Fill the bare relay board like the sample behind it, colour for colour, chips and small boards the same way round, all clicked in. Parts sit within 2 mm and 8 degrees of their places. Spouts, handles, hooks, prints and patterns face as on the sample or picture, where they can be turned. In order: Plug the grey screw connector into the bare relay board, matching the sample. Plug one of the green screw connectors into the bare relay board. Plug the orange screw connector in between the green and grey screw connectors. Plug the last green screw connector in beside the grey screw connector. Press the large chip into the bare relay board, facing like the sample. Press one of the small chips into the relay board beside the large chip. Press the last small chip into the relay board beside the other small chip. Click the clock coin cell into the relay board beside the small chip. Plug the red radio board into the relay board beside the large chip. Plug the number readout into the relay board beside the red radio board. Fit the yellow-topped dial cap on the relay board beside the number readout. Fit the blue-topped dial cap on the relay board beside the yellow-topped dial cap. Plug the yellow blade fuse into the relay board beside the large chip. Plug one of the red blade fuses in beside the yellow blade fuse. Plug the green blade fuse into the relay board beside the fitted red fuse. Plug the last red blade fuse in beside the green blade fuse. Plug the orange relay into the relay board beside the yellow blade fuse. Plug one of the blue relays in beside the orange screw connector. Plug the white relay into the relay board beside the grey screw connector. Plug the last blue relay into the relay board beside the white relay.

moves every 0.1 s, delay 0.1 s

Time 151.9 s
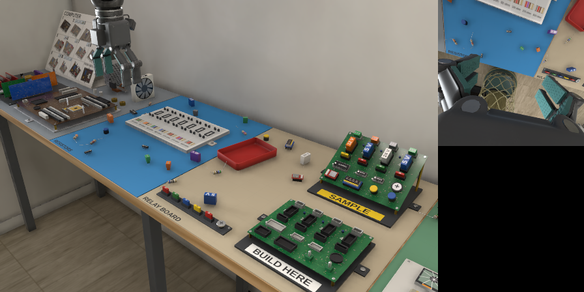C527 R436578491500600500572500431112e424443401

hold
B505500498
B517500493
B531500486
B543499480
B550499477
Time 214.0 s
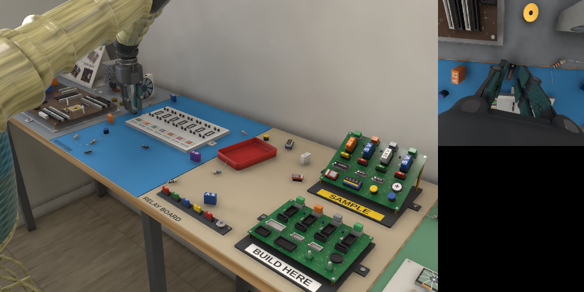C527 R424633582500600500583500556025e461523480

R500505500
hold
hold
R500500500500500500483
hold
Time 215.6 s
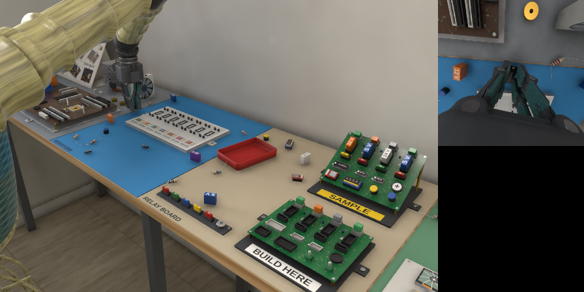C527 R425627580500600500583500556014e463517477

R519482470500499500500e525477476
R525487462500498500500
R528492456499498500500
R530494453e532479465
R530495453499498501500e533483463
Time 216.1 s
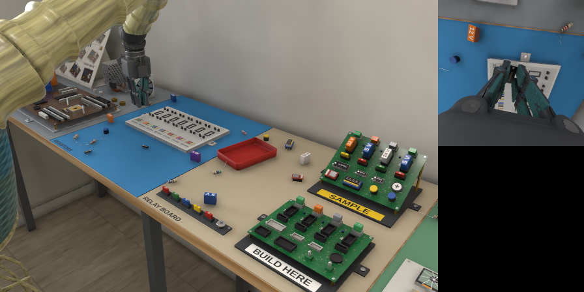C527 R439619558500600501581499558014e478503461

R531495453e531483462
R531495452499498500500e528484461
R530496452e527485460
R530497452499498500500e525487459
R531497452e524488458
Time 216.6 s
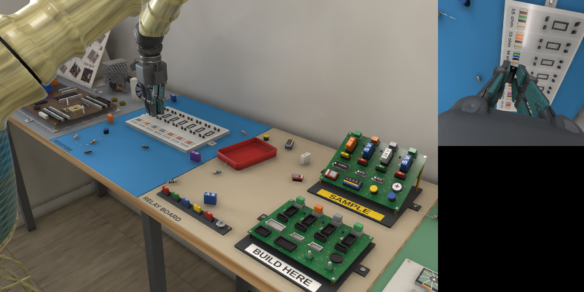C527 R455617532500600501579500561014e494494438

R531498452499498500500e523490457
R531498452e522491456
R531498452499498499500e520493455
R530498453e519494453
R530499453499498500500e518496452
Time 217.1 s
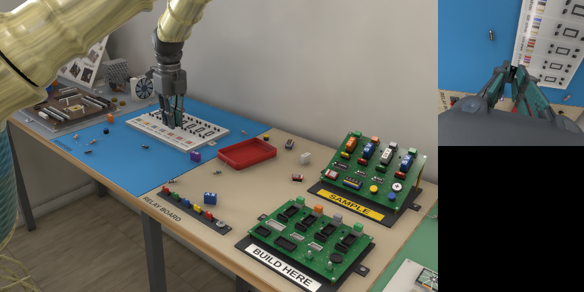C527 R470616508500600501577499564014e506490413

R531500453e516497451
R531501453499499500500e515499450
R531501452499498500500e513500449
R530500452e511501448
R530500453499498499500e509504447
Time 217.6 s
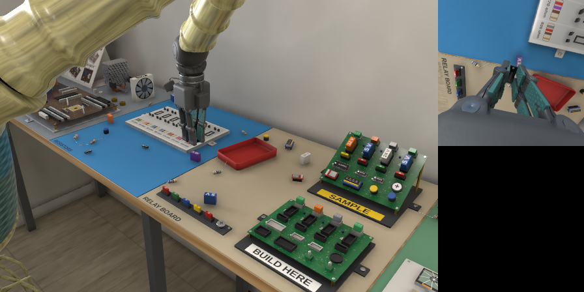C527 R486616481499600501575500566014e513489384

R531501453e507506446
R531501453499499500500e505507445
R531500453500498500500e503508444
R530501452499498499500e501510443
R530501452499499499500e498512444
